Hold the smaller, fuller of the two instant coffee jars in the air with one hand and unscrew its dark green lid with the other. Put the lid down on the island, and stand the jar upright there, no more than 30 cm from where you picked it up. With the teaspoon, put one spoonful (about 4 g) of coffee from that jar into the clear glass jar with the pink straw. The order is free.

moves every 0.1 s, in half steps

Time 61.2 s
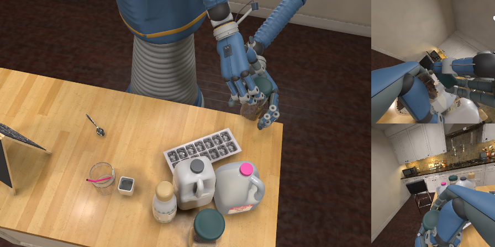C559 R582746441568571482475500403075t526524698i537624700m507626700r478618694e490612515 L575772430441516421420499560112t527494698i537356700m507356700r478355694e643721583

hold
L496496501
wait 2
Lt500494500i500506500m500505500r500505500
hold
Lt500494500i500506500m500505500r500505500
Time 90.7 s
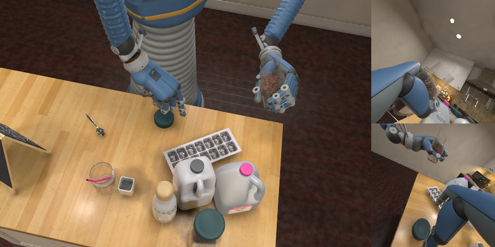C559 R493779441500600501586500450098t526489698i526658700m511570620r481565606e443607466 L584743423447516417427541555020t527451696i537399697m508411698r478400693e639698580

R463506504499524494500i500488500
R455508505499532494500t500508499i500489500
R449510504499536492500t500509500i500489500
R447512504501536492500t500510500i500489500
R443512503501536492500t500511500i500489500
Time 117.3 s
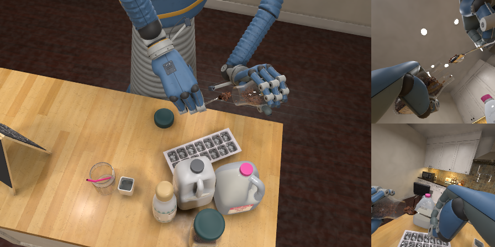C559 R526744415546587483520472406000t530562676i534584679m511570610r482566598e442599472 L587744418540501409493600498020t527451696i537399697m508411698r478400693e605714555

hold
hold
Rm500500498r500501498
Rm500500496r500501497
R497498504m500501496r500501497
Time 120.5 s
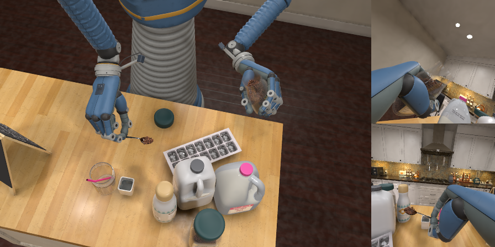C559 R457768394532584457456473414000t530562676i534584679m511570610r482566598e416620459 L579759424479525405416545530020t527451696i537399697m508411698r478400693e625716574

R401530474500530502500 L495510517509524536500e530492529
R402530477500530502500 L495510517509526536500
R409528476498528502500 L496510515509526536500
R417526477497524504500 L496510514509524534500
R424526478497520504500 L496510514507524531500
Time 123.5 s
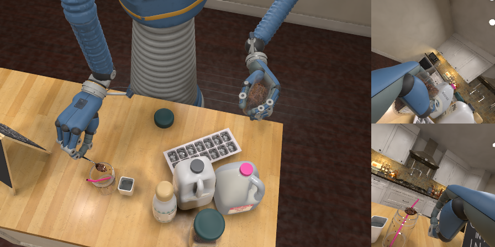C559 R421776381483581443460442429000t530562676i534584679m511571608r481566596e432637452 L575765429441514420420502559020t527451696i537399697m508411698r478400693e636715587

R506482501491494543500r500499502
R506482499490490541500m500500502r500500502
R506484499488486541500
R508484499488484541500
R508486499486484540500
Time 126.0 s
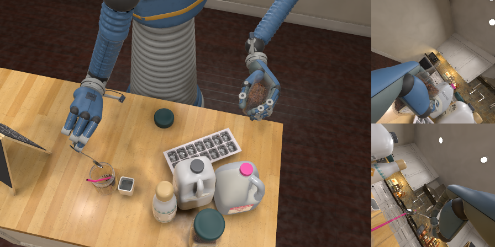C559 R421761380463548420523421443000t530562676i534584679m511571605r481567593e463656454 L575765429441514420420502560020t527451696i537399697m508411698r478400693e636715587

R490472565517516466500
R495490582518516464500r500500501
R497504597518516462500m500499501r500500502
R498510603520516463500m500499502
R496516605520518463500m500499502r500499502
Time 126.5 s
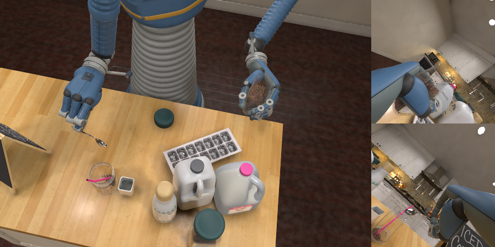C559 R421761400471568433493428431000t530562676i534584679m511570607r481567595e454639454 L575765429441514420420502559020t527451696i537399697m508411698r478400693e636715587

R496518605520518463500m500500503r500499502
R496526605520516463500r500499502
R496532603522516463500r500500502e430482495
R495540598522516463500m500500501
R495546596522516461500r500500501
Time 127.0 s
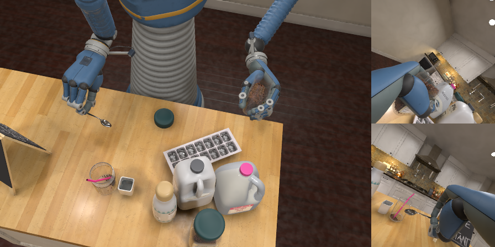C559 R421769423485584447464446424000t530562676i534584679m511570610r481566598e439634453 L575765429441514420420502559020t527451696i537399697m508411698r478400693e636715587

R493550596522516461500
R495552596522516461500
R494558592522516461500
R493564586522516461500
R492572578522516461500
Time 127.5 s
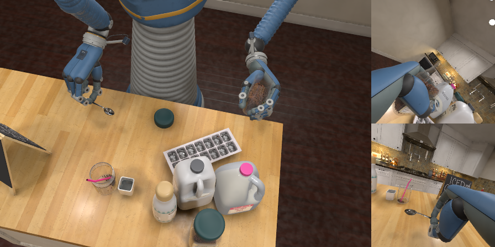C559 R421783443507592461442472424000t530562676i534584679m511570610r481566598e421640451 L575765429441514420420502559020t527451696i537399697m508411698r478400693e636715587

R491580569522516463500
R493586560522514465500m500500501
R494588550519512469500
R494582538516508476500
R496574528510506485500
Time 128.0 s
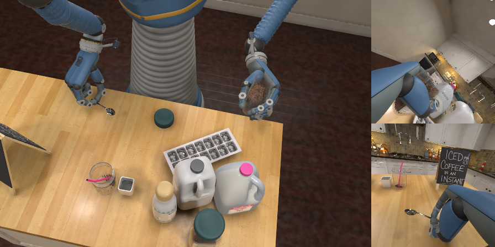C559 R421803455526592472431497428000t530562676i534584679m511570611r481566598e404655452 L575765429441514420420502559020t527451696i537399697m508411698r478400693e636715587

R498558514507502493500
R499544508
R499528504
R499518504502500500500
hold
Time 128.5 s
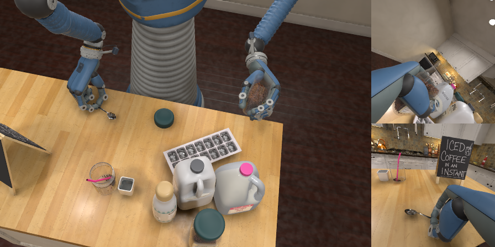C559 R421812456528592473430500429000t529562676i534584679m511570611r481566598e403664451 L575765429441514420420502559020t527451696i537399697m508411698r478400693e636715587

hold
R499498504m500500499
Rr500500499
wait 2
Rm500500501r500500501
Rt500502499i500497499r500500501
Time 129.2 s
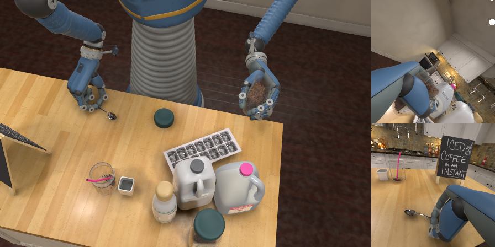C559 R421812456527593474430501429000t529562676i534584679m511570610r481566598e403664451 L575765429441514420420502559020t527451696i537399697m508411698r478400693e636715587

Rt500501500i500499500m499500500r500500501
Rt500499500i500501500m500500499r500500499
Rt500498500i500502500
Rt500496500i500504500
Rt500494500i500505500m500500501r500500501
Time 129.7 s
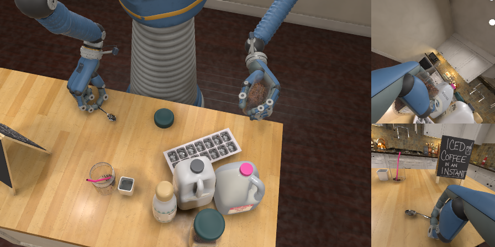C559 R420812456528592474430501429000t530560676i534587679m511570610r481566597e403664451 L575765429441514420420502559020t527451696i537399697m508411698r478400693e636715587

Rt500485500i498514499m500500503r500499504
Rt500480499i497517499m499500507r500499507
Rt500482499m499500507r500499506
Rt500488499m500500504r500500504
Rt500500501m500500503r500500502
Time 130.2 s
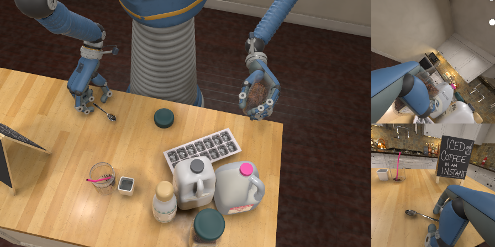C559 R421812456528592474430501429025t530537675i531605678m511570617r482565605e403664451 L575765429441514420420502559020t527451696i537399697m508411698r478400693e636715587

Rt500506501r500500502
Rt500508501i500501500
Rt500499501i500499500
Rt500502500i500501500m500500501
hold
Rt500503500
hold
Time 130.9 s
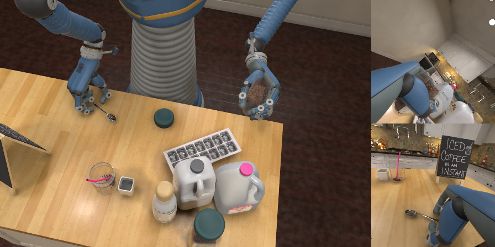C559 R420812456528592474430501429017t530545676i531606678m511570620r482565607e403664451 L575765429441514420420502559020t527451696i537399697m508411698r478400693e636715587

Ri500500501
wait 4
R502496502
R502492502i499500500
R502478502
R499458504
R499434504
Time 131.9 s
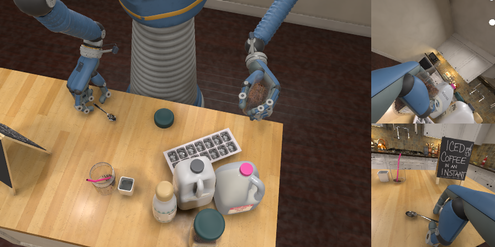C559 R421809456528592474430501429016t530545676i531606679m511570620r482565607e403660451 L575765429441514420420502559020t527451696i537399697m508411698r478400693e636715587

R499420504
R499424504
R499440504
R499466504
hold
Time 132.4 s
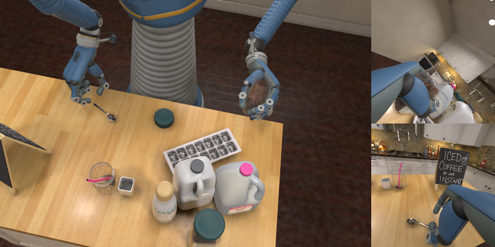C559 R420795456528593474430501429016t530545676i531606679m511570620r482565607e401645454 L575765429441514420420502559020t527451696i537399697m508411698r478400693e636715587

hold
hold
hold
R501496504t500499500
Rt500494507i499508509m500500508r500499502
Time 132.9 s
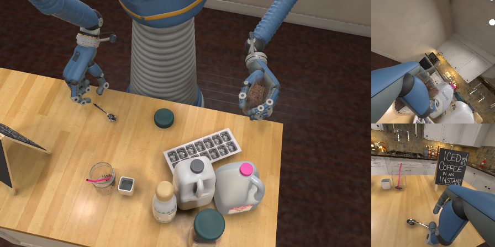C559 R420795456528592474430501429017t530545676i531606679m511570620r482565607e401646454 L575765429441514420420502559020t527451696i537399697m508411698r478400693e636715587

Rt499478519i498527520m498504533r499499525
Rt500456521i502547519m496539566r497522565
Rt500452513i506548508m497589567r496570581
Rt498463502i503530500m498590541r498592558
Ri505511498r500571520
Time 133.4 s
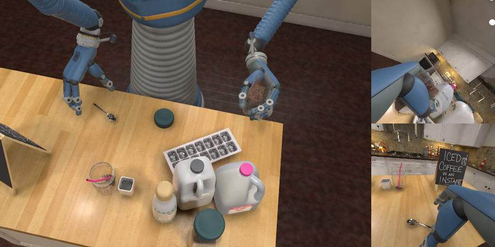C559 R420795456528592474430500429148t528488698i534666699m507658701r478642697e401646454 L575765429441514420420502559020t527451696i537399697m508411698r478400693e636715587

Rt498491497i503503499m500519499
Rr500518497
hold
hold
R509490493t499511502i501500499m500495500r500497499
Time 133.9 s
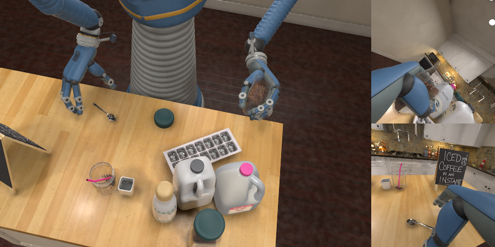C559 R421795456528592474430501429153t527483696i536661700m507667699r478668694e401646454 L575765429441514420420502559020t527451696i537399697m508411698r478400693e636715587

R521484481498498498500t499519502i501492499m500488500r500488500
R542472464497494495500t500517501i500493499m500487500
R559462448497492495500t500512500i500495498m500488500r500488500
R575452437497490495500t500513500i500492499m500488500r500489500
R584448432495488493500t500514500i500489500m500488500r500489500
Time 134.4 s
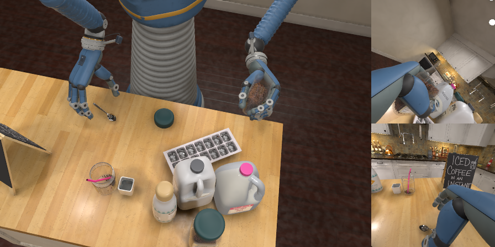C559 R432788445532591474434502425113t526509698i537647700m507647699r478649694e405636455 L575765429441514420420502559020t527451696i537399697m508411698r478400693e636715587

R592444442495488493500t500507500i500488500m500488500r500488500
R596440454495488493500t500504500i500489500m500489500r500488500
R604438472493488493500t500502500i500495500m500495500r500495500
R608436485493488493500t500498500i500501500m500500501r500495500
R612438493493488491500t500503500i500499500m500499500
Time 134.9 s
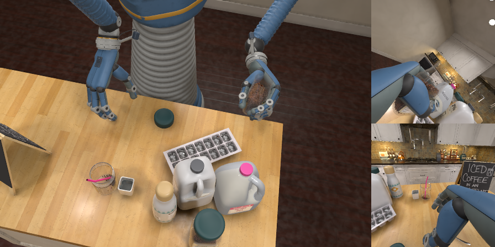C559 R456775436539588474441502419097t527514698i537637700m507637700r478636694e415622458 L575765429441514420420502559020t527451696i537399697m508411698r478400693e636715587

R614436494493488491500t500501500i500497500m500497500
R614438496495488491500t500504500i500497500m500498500
R614436496495488491500t499500500m500499500
R614436496495486491500t500499500
R612436495496486489500t500499500
